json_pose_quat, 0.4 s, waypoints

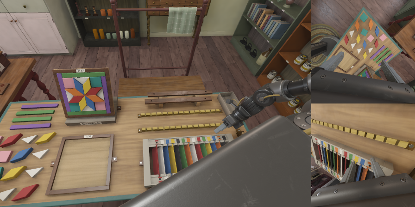R 304 -483 91, 8 44 -89, 7 -90 -44, 44. L 640 515 431, -2 -1 -100, 99 11 -2, 110. Camera 141 4 803, 52 -30 -80, -46 -89 3
{"right": {"position": [0.304, -0.483, 0.091], "rotation": [0.227, -0.972, -0.025, -0.048], "gripper": 0.044}, "left": {"position": [0.640, 0.515, 0.431], "rotation": [0.005, -0.668, -0.744, 0.008], "gripper": 0.110}}

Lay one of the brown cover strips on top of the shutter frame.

{"right": {"position": [0.399, -0.461, 0.092], "rotation": [0.145, -0.961, -0.233, -0.029]}, "left": {"position": [0.640, 0.516, 0.429], "rotation": [0.005, -0.666, -0.746, 0.008]}}
